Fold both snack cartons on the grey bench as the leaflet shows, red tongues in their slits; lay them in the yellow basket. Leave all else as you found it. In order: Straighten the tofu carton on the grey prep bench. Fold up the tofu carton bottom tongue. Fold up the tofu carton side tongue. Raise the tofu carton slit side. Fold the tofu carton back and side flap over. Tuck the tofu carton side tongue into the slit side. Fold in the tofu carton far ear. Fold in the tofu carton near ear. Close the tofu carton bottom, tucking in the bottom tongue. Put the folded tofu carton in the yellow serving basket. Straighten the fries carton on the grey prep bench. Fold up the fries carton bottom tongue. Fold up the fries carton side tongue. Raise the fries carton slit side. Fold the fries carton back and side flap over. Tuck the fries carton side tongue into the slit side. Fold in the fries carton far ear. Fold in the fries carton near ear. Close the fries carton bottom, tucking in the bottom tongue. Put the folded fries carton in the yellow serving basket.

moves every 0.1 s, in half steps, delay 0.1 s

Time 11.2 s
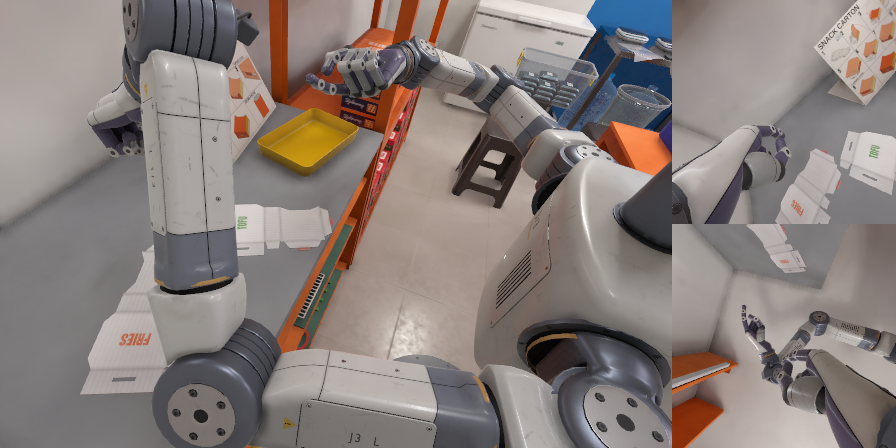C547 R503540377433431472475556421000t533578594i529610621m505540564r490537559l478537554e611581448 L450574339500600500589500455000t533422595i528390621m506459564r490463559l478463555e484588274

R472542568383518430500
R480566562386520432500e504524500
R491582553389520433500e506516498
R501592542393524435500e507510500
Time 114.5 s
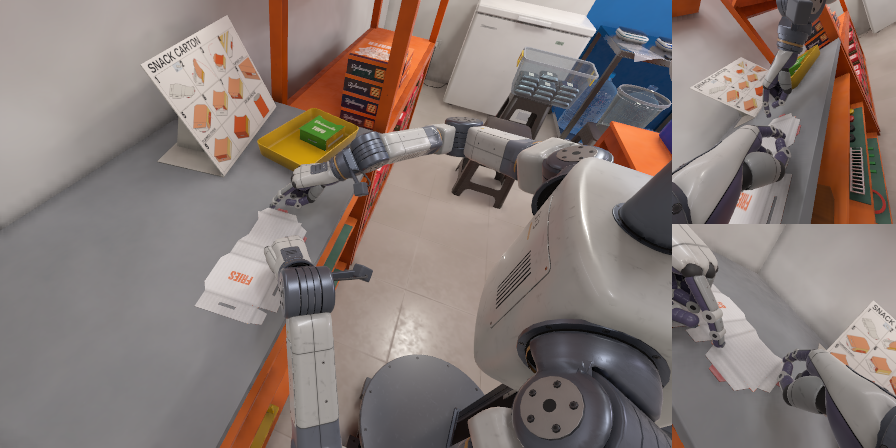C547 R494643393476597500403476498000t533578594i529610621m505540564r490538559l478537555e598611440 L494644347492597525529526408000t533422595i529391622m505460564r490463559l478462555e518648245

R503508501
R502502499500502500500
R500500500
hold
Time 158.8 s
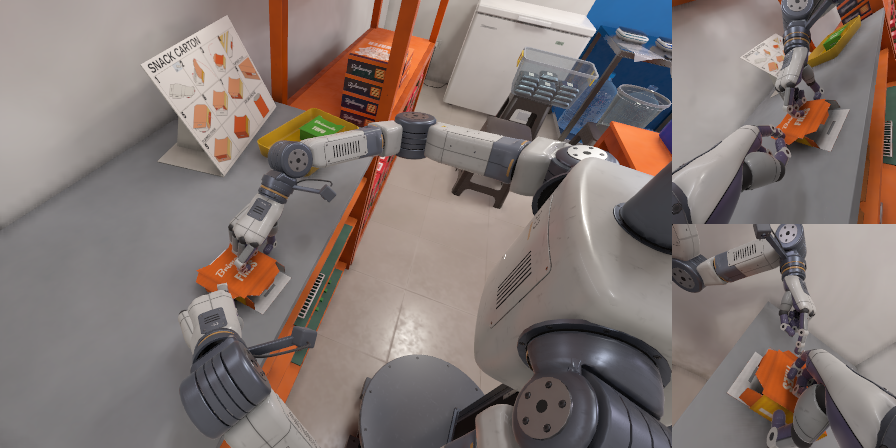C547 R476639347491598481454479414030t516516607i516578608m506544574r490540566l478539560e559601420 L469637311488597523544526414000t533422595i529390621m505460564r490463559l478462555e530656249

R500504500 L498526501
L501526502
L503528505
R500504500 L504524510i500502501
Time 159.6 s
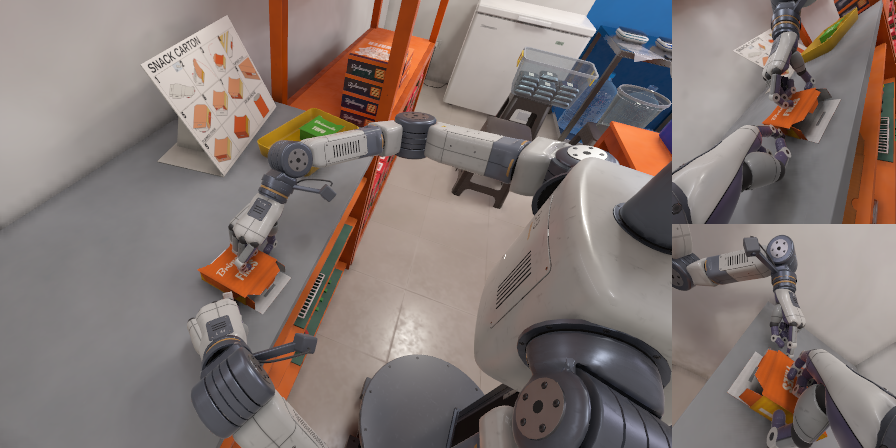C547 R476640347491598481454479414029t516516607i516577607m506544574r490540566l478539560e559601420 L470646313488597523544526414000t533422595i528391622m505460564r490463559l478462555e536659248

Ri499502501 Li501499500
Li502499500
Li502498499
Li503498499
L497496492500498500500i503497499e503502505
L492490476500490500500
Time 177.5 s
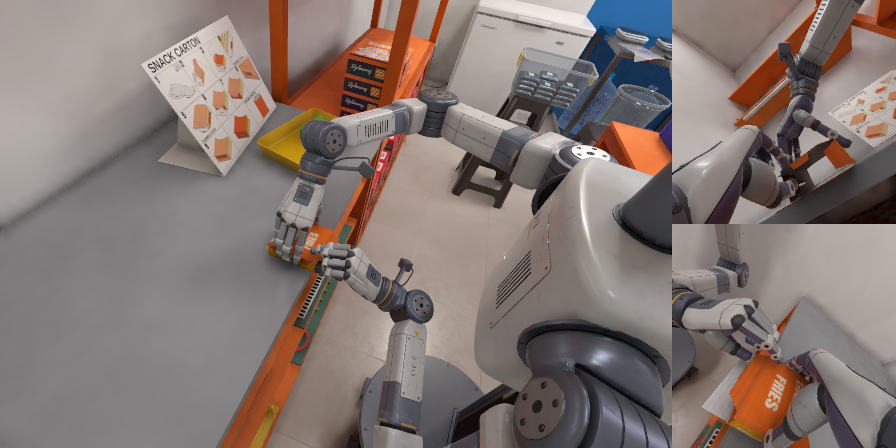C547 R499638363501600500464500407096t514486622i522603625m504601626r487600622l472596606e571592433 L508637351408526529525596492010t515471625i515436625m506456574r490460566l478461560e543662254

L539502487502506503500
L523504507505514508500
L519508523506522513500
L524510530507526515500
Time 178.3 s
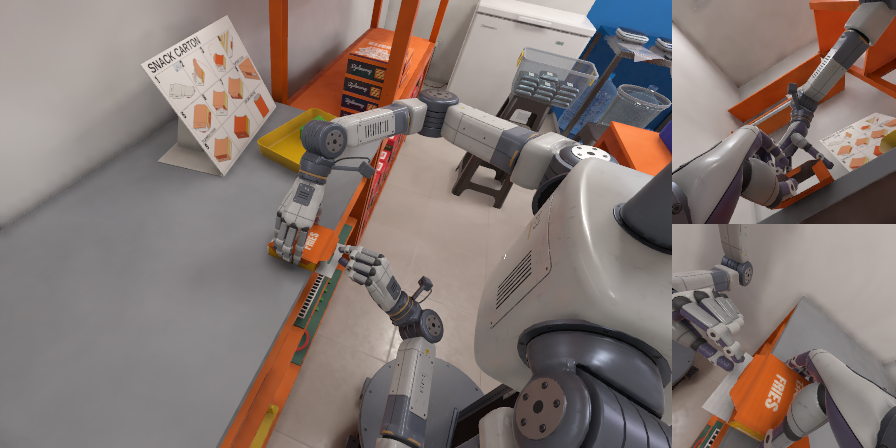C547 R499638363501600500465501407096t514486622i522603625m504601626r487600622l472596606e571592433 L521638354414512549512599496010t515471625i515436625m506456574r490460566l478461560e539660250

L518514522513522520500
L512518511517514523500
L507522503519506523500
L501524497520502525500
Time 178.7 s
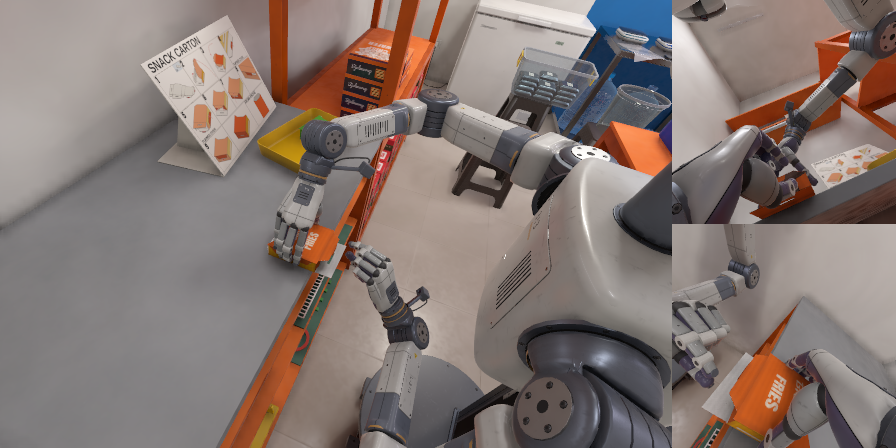C547 R499638363501600500465501406096t514485622i521603625m504600626r487600622l472596606e571592433 L527641360424493565495600505010t515471625i515436625m506456574r490460566l478461560e533658252

L500524496521500527500
L498522494520500525500
L500518496516500518500
L499512498512500511500
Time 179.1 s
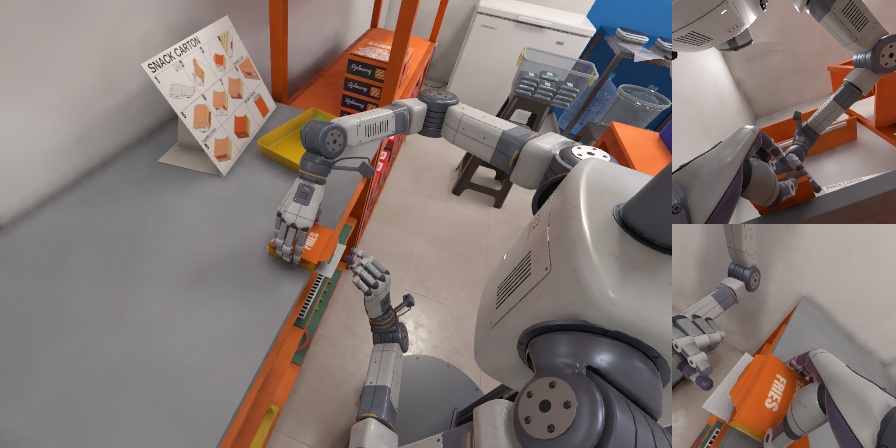C547 R499638363501600500465501406096t515485622i521603625m504600626r487600622l472596606e571592433 L527645359428470563477595520010t515471625i515436625m506456574r490460566l478461560e532658258

L498506501506500506500
L498502501
hold
hold
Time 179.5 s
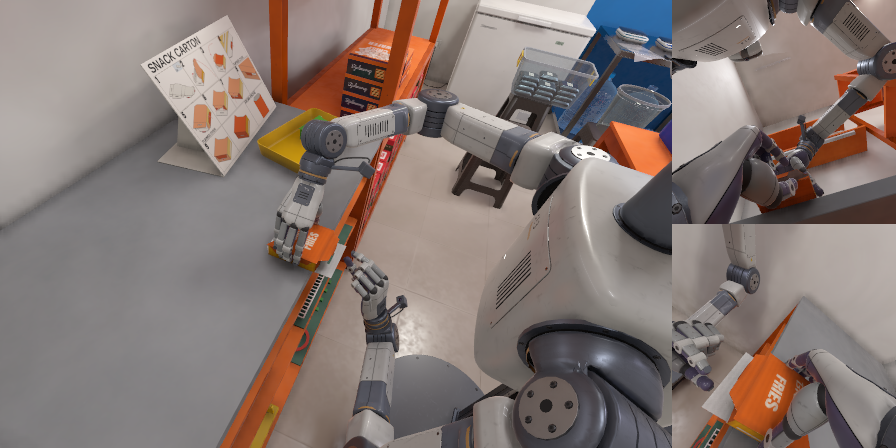C547 R499638363501600500465501406096t515485622i521603625m504600626r487600622l472596606e571592433 L527646359430463561472593525010t515471625i515436625m506456574r490460566l478461560e532658261

L481500507503500505500
L464500513505498508500
L470492512506498506500
L487486506
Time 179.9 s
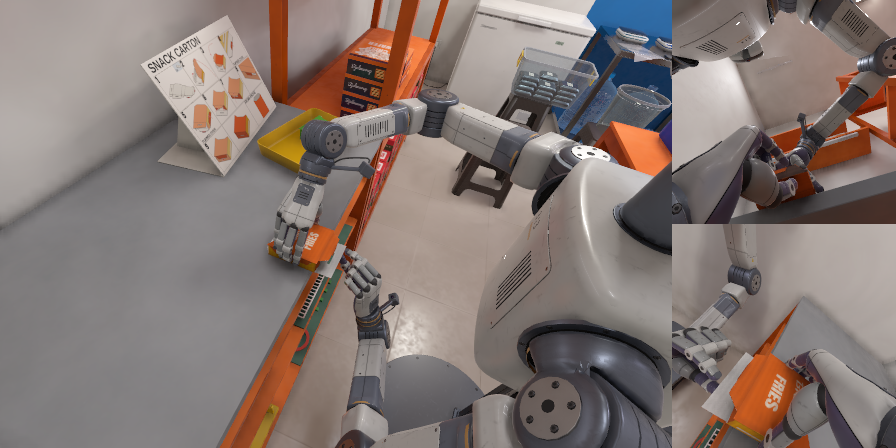C547 R499638363501600500465501406096t515485622i521603625m504600626r487600622l472596606e571592433 L522646360431458559468591527010t515471625i515436625m506456574r490460566l478461560e530658263

L494480502500500500500
L492480503
L487480506
L481484507
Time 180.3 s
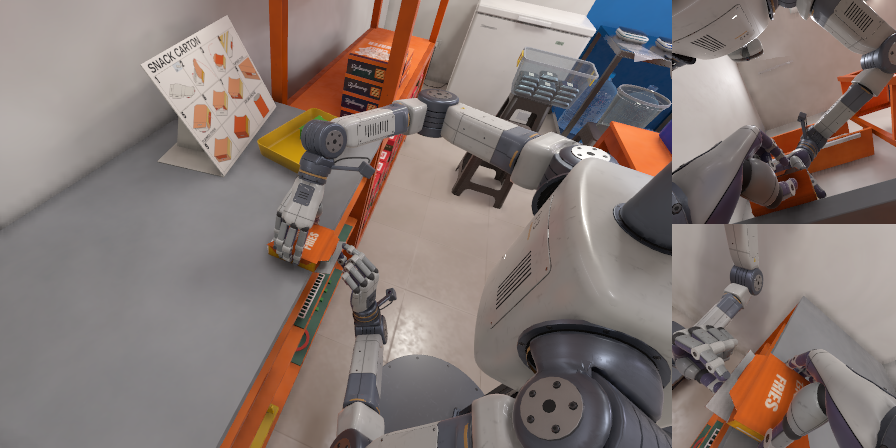C547 R499638363501600500465501406096t515485622i521603625m504600626r487600622l472596606e571592433 L521642361431458559468591527010t515471625i515436625m506456574r490460566l478461560e529657264

L478490509
L479496508
L487504506499500498500
L494508502498500497500t500501500
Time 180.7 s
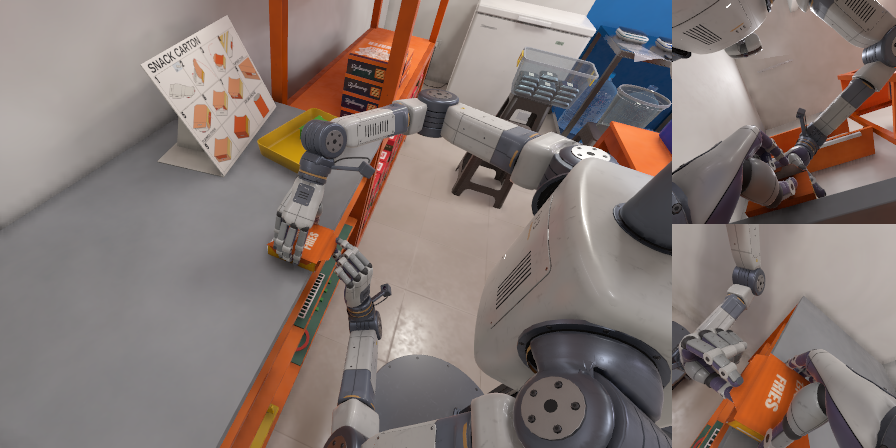C547 R499638363500600500465501406096t514485622i521603625m504600626r487600622l472596606e571592433 L517640363431458559468591527008t515470624i515436625m506456574r490460566l478461560e527656264

Rt503520505r500496501 L496512500494500494500t499503500
L498514501491500489500
L498512501486500485500t499505501
L498510501484500482500t499505501
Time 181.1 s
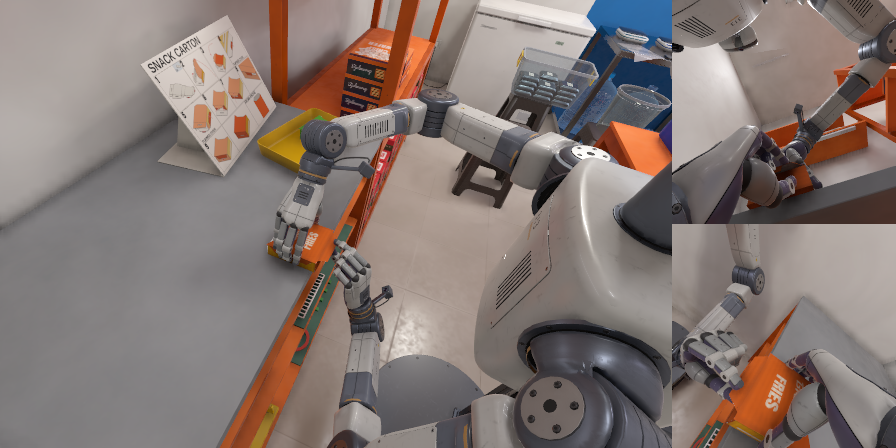C547 R499638363500600500465501406096t514486622i521603625m504601626r487600622l472596606e571592433 L517642363429465561474594523008t516469624i515435626m506456574r490460566l478461560e527656263

L498506501483500480500t499506501
L498504501484500482500
L501504502485500484500t499501500
L501504502487500482500t500498500i500502499
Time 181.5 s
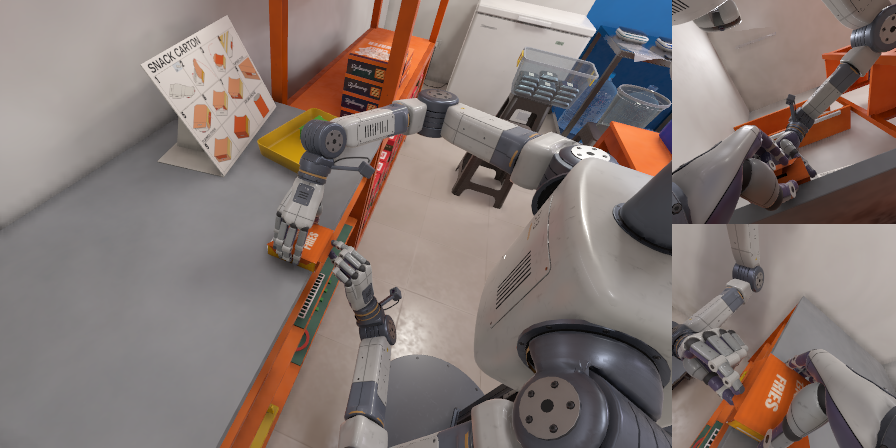C547 R499638363500600500465500406096t515486622i521603625m504600626r487600622l472596606e571592433 L516644363426482564486598512013t515474624i515434626m506456574r490460566l478461560e528657257

L499504503484500482500
L498504501483500480500
L498502501484500482500i500501500
L498500501488500484500
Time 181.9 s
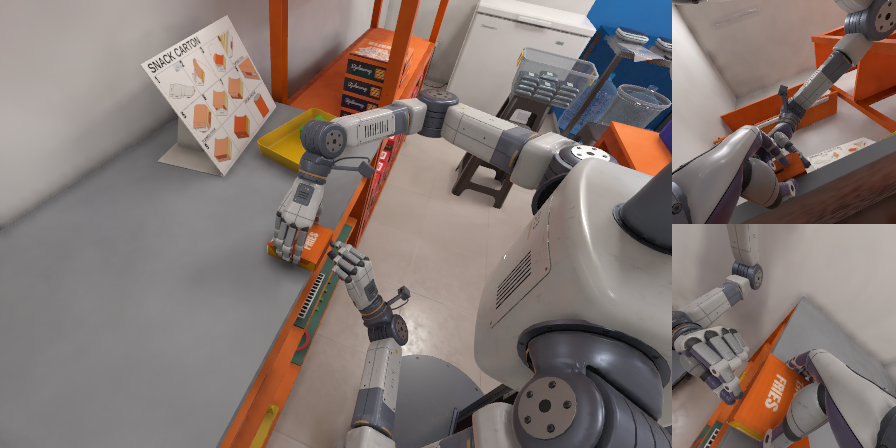C547 R499638363500600500465500406096t515486622i521603625m504600626r487600622l472596606e571592433 L516645363424498565498600501010t515472624i515436625m506456574r490460566l478461560e530657253

L497500502492500491500
hold
hold
L514498496498500497500
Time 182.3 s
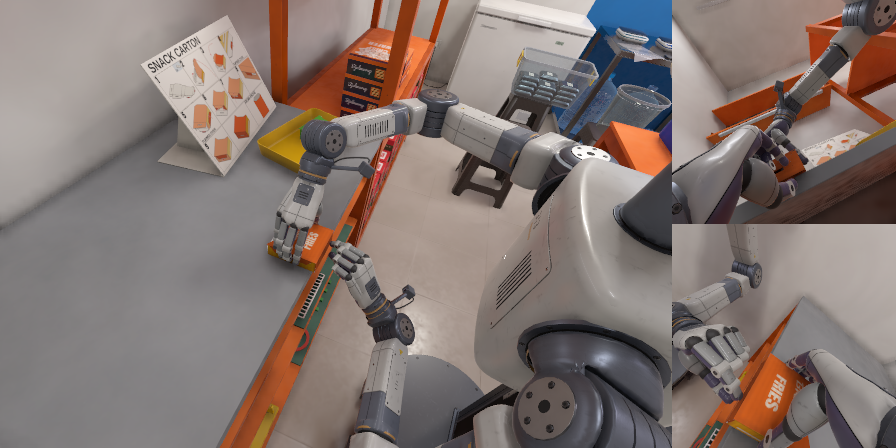C547 R499638363500600500465500406096t515486622i521603625m504600626r487600622l472596606e571592433 L517646363425507565505600495010t515472624i515436625m506456574r490460566l478461560e531657251

R499502498 L530496491496500493500
R500486500t501519505i499486503r501497500 L541492486495500492500i500499500
R499468503500502500500 L538492485494500494500
R496454519498512501500 L524494492
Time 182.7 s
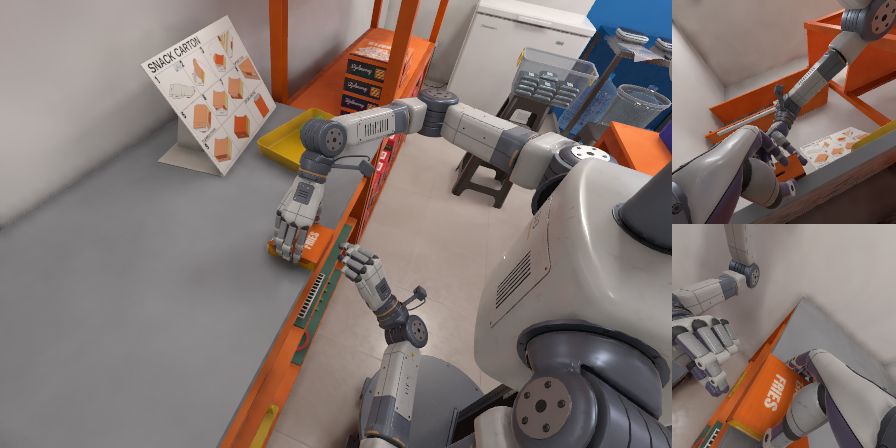C547 R499637363501600500465500406096t516485622i521603625m504600626r487600622l472596606e571592433 L523645361425513565510599492010t515472624i515436625m506457574r490460566l478461560e534658249

R493452538500524500500t499520504r500497501 L508498497
R492458555500532500500
R489464561500536500500
R488472564500538500500e534474521
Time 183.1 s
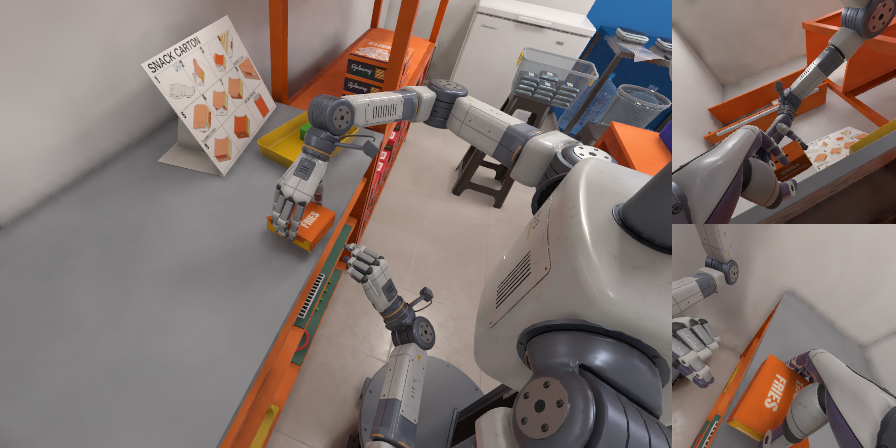C547 R498627372500600500449500414096t516486622i521602625m504600626r487600622l472596606e575587436 L525644361425514565510599491010t515472624i515436625m506456574r490460566l478461560e535659248

R490478563500536500500e536474520
R490486563500538500500 L500500500
R488492564500538500500t498519504i500486503
R488498564500536500500
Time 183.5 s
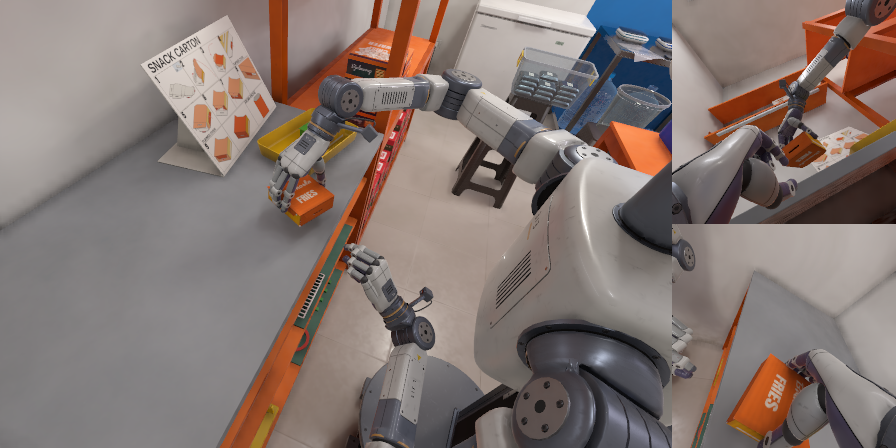C547 R496623385501600500427500431096t515487622i521602625m504600626r487600622l472596606e583582440 L525644361425514565510599491010t515472624i515436625m506456574r490460566l478461560e535659248

R489498566501538502500
R490500563503536501500
R490498563502536499500
R488500564500538500500
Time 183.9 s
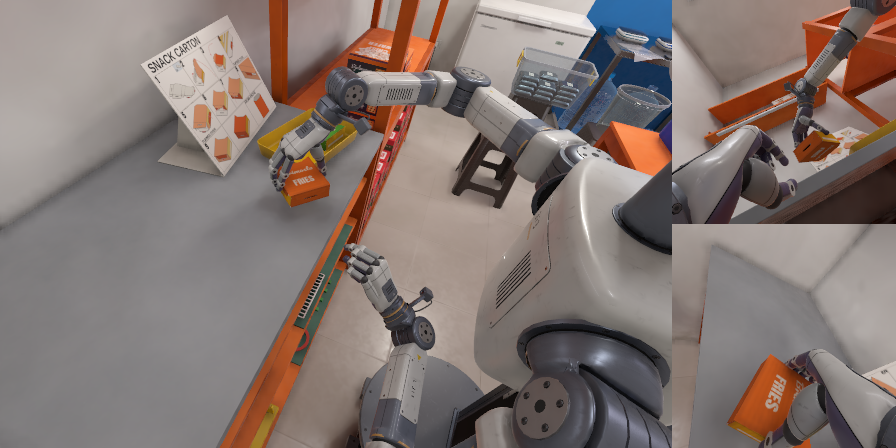C547 R494623398500600500412500453096t514486622i521602625m504600626r487600622l472596606e589581443 L525644361425514565510599491010t515472624i515436625m506456574r490460566l478461560e535659248

R490500563500538500500t501519504r501497500
R490500563501536502500
R490498563501536502500e515488505
R490500563500538500500
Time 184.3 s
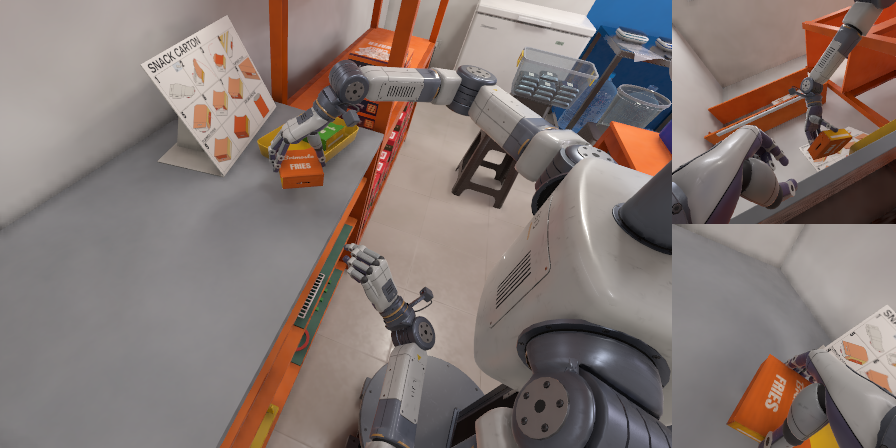C547 R491623412500600500402500479096t514486622i521602625m504600626r488600622l472596606e592580444 L525644361425514565510599491010t515472624i515436625m506456574r490460566l478461560e535659248

R490500563502538499500
R489500566502538499500
R488498564500536500500
R490500563500536500500
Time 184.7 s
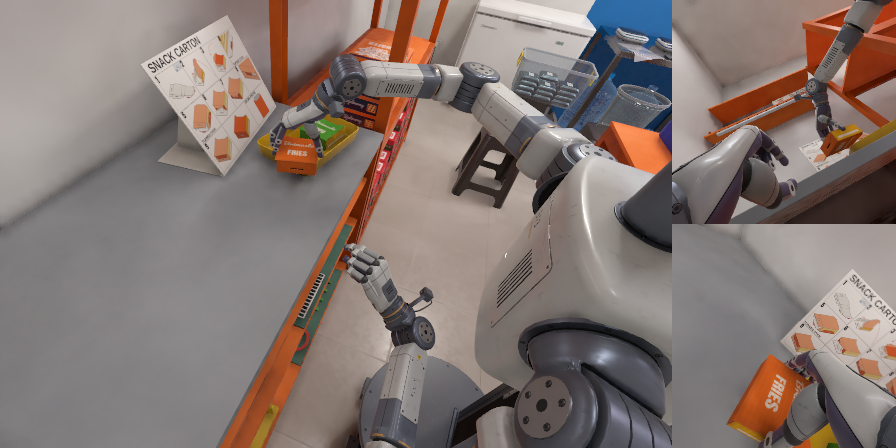C547 R489623425500600500400500506096t514486622i521602625m504600626r488600622l472596606e594579444 L525644361425514565510599491010t515472624i515436625m506456574r490460566l478461560e535658248

R490500563502538499500
R490498563503538501500t502519504r500496501
R489498561501536502500
R490500563500536500500e485494495
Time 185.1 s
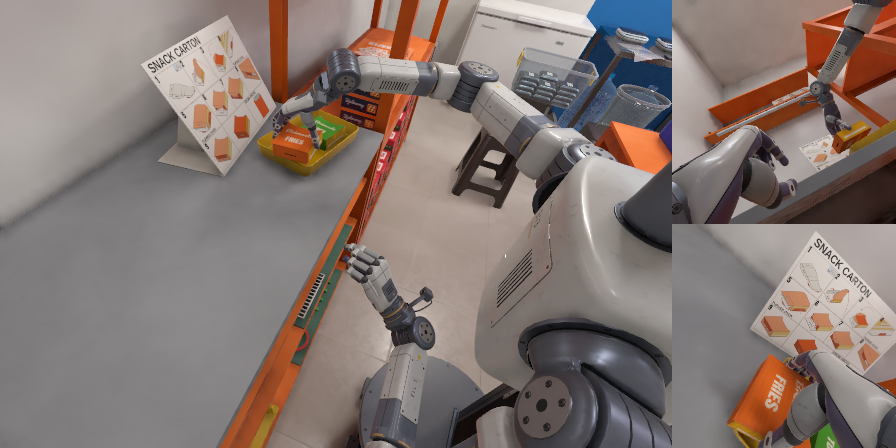C547 R487622439500600500405500533096t515486622i521602625m504600626r488600622l472596606e593578444 L525644361425514565510599491010t515472624i515436625m506456574r490460566l478461560e535658248

R491502560500536500500e487490494
R492512543502526499500
R495520522502514499500
R498516508
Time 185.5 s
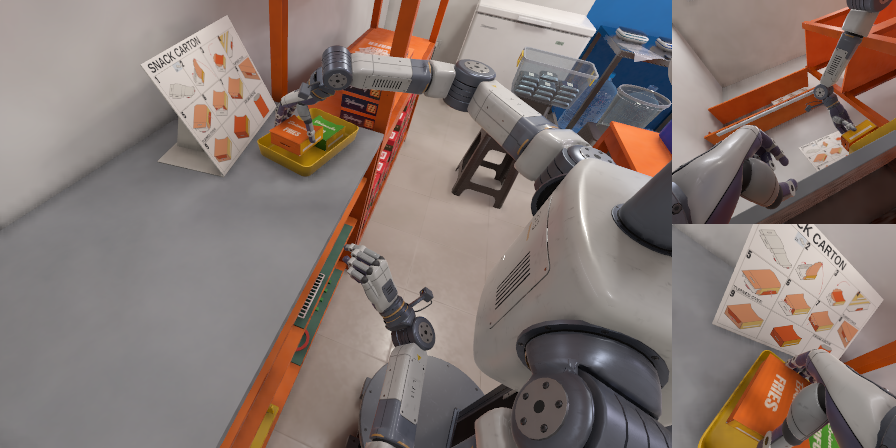C547 R485624449501600500415501552096t516486622i521602625m504600626r488600622l472596606e590577443 L525644361425514565510599491010t515472624i515436625m506456574r490460566l478461560e535659248

R501506502501502502500
R500500500t499519504r500497500
R500500500
hold
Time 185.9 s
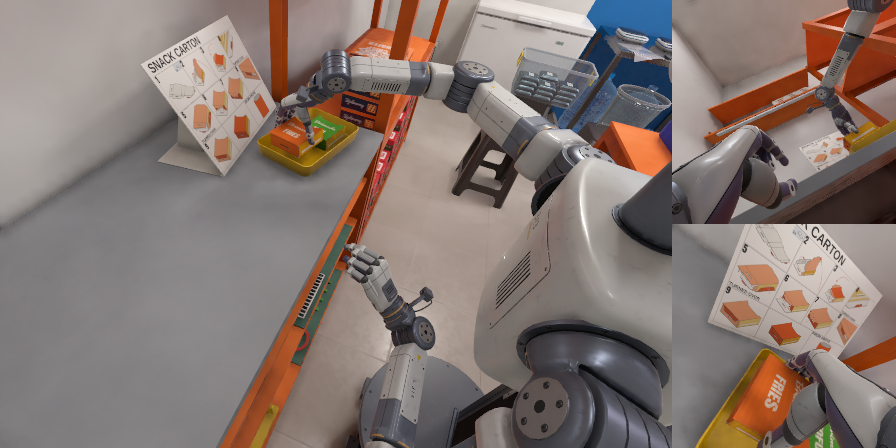C547 R485625450500600500416500554096t515486622i521602625m504600626r488600622l472596606e589578443 L525644361425514565510599491010t515472624i515436625m506456574r490460566l478461560e535659248

R500508500
R500522500
R500534500
R500544500
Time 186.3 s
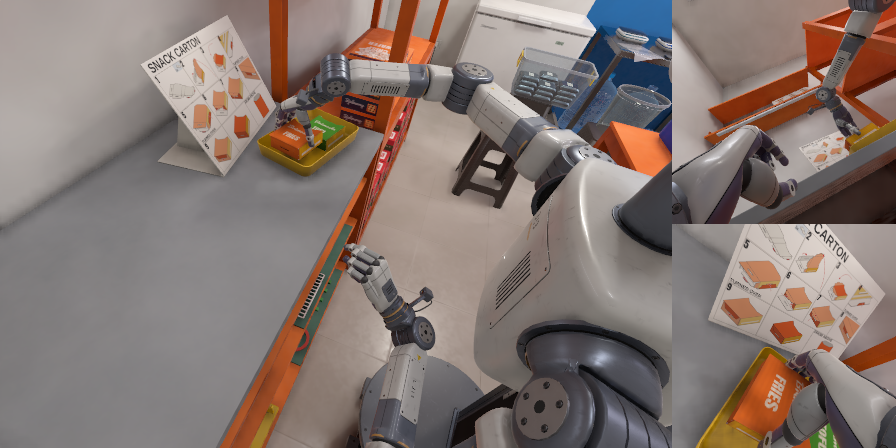C547 R485628450500600500416500553096t515486622i521602625m504600626r487600622l472596606e589579443 L525644361425514565510599491010t515472624i515436625m506456574r490460566l478461560e535659248

R500546500500498500500
R500540500
R500530500
hold
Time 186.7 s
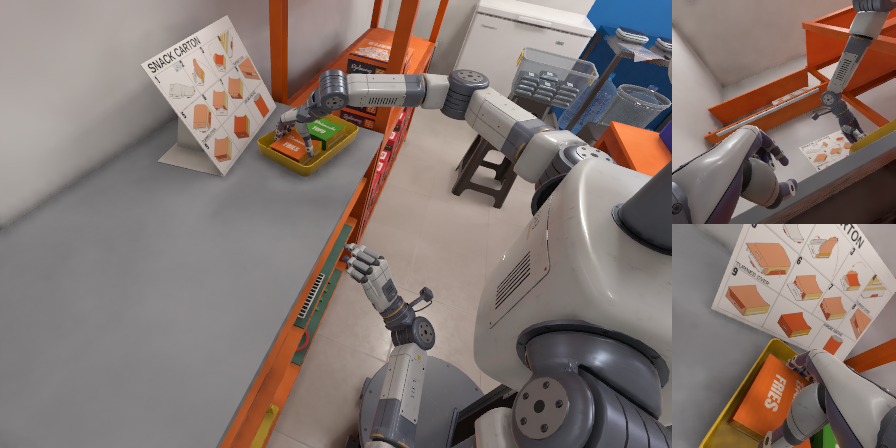C547 R485637450500600500415500553096t515486622i521602625m504600626r487600622l472596606e589583443 L525644361425514565510599491010t515472624i515436625m506456574r490460566l478461560e535659248

hold
R500504500
hold
Rt499514503i500490502
Rt500505501i500497501m500499500r500499500l500501500
Rt500499500i500501500m500501500r500501500
Rt500497499i500503499m500504500r500503500l500503499
Rt500496499i500503499m500505500r500505500l500504498
Rt500491494i500511494m500513495r500513495l501512493
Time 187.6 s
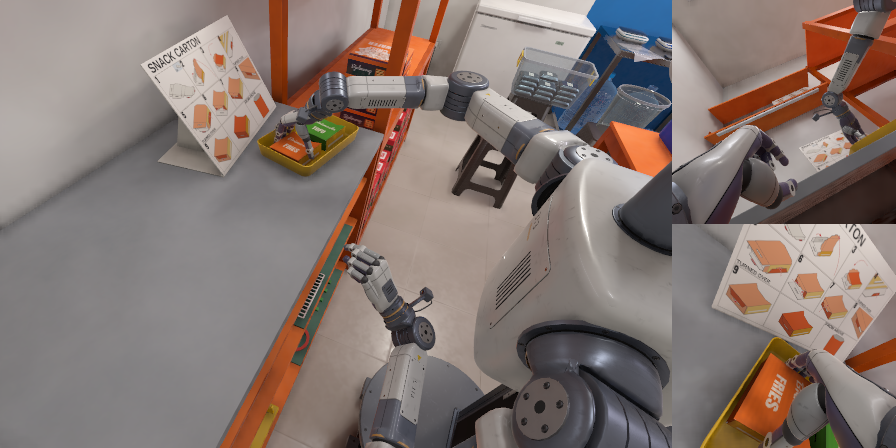C547 R485638450500600500415500553096t515483621i521605624m504602626r487602622l472598606e589584443 L525644361425514565510599491010t515472624i515436625m506456574r490460566l478461560e535659248

Ri500513492
Rt500497497i500513491r500509496
Rt501502500i500505496m500503498l499504497
Rt500503502i500498501l499504497
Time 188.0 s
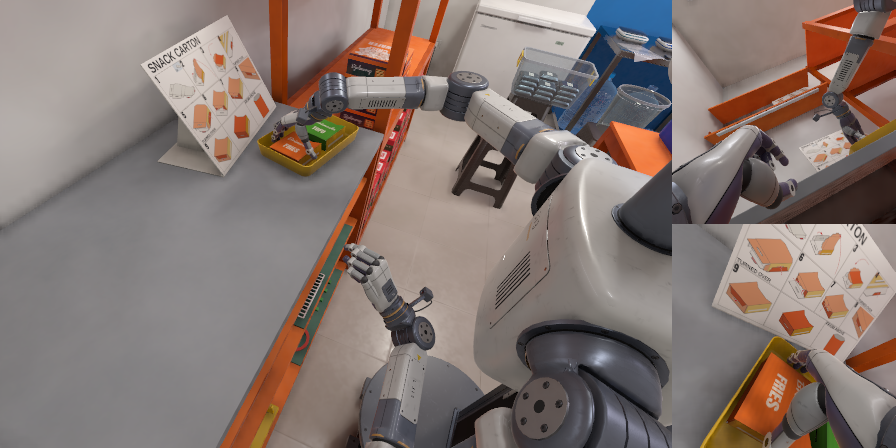C547 R485638450500600500415500553096t515475616i521617618m504614621r487614617l473609599e589584443 L525644361425514565510599491010t515472624i515436625m506456574r490460566l478461560e535659248

Rt500502500
Rt501501500
R500496500t500501500
R500482500
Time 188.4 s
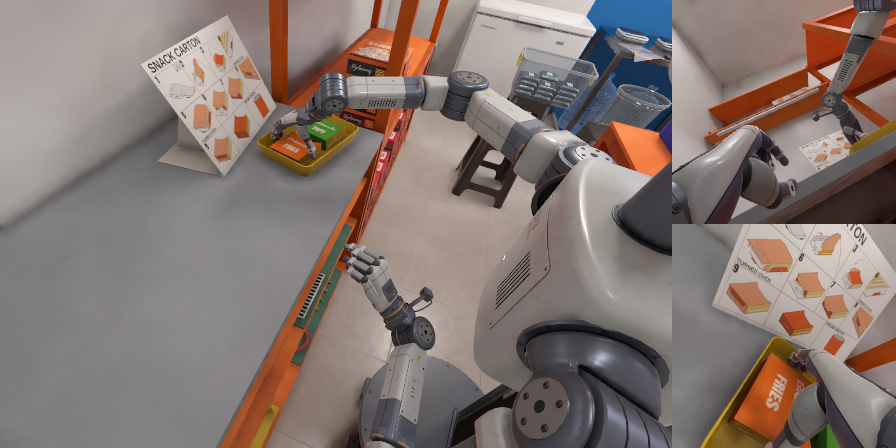C547 R485638450500600500415500553096t515479618i521615619m504615620r487616617l472613596e589584443 L525644361425514565510599491010t515472624i515436625m506456574r490460566l478461560e535659248

R502462499
R506432494e506468501 Le500498500
R513412483e507458503
R527412464e518460505
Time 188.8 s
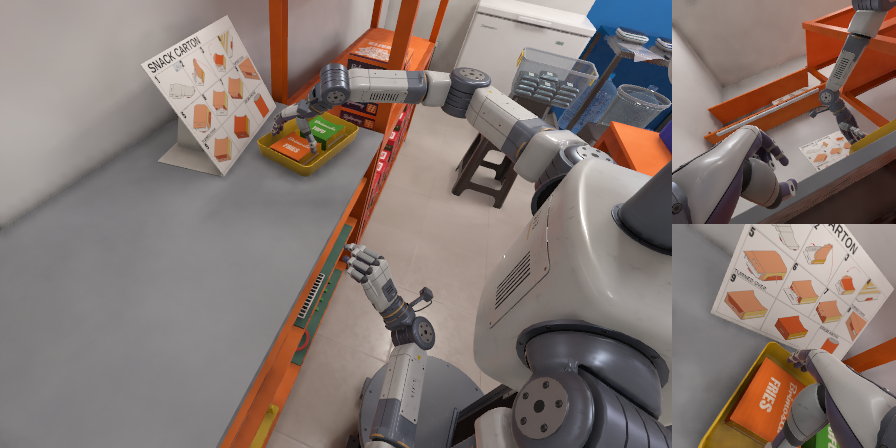C547 R486630449500600500415500553096t515479618i521615619m504615620r487616617l472613596e590580443 L525644361425514565510599491010t515472624i515436625m506456574r490460566l478461560e535659248

R542430450e529472508
R540450454e528476506
R528468466e517486504
R514484482
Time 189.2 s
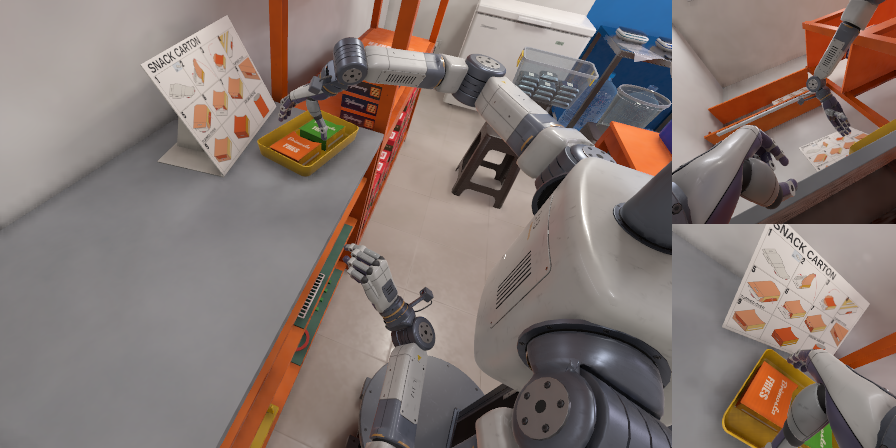C547 R492615441500600501415499553096t515479618i521615619m504615620r487616617l472613596e595574445 L525644361425514565510599491010t515472624i515436625m506456574r490460566l478461560e535659248

R505494492499500498500
hold
hold
hold
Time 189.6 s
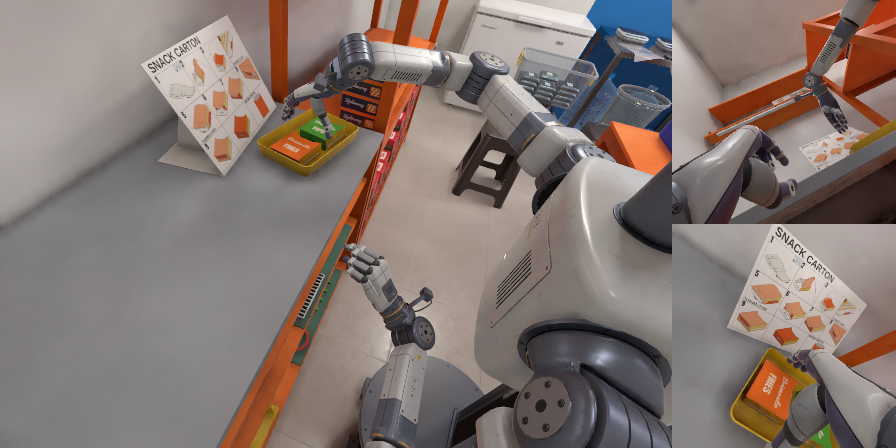C547 R494613438500600500415500553096t515479618i521615619m504615620r487616617l472613596e596573445 L525644361425514565510599491010t515472624i515436625m506456574r490460566l478461560e535658248

hold
hold
hold
hold
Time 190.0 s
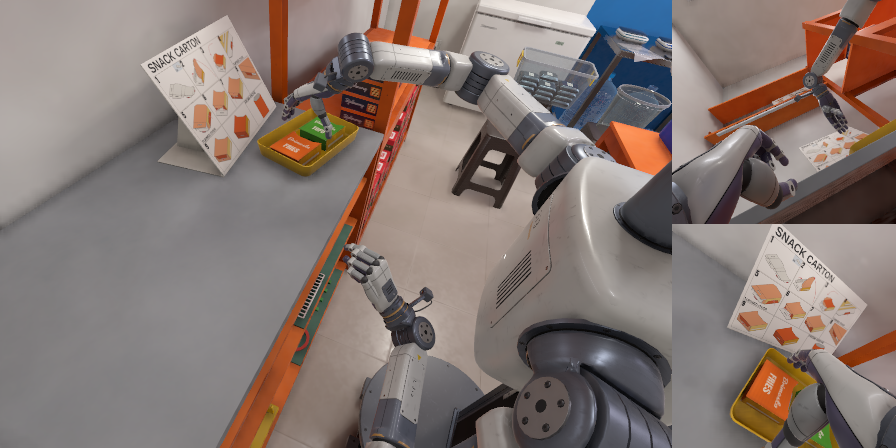C547 R494613438500600500415500553096t515479618i521615619m504615620r487616617l472613596e596573445 L525644361425514565510599491010t515472624i515436625m506456574r490460566l478461560e535658248

hold
hold
hold
hold
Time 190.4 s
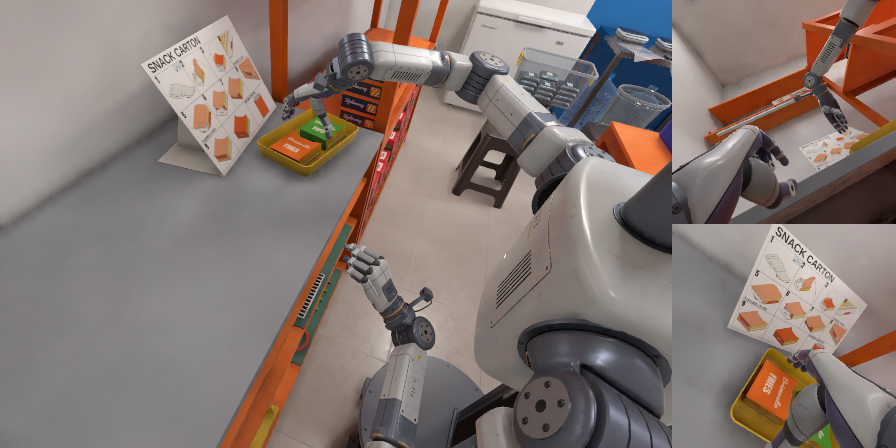C547 R494613438500600500415500553096t515479618i521615619m504615620r487616617l472613596e596573445 L525644361425514565510599491010t515472624i515436625m506456574r490460566l478461560e535658248

done
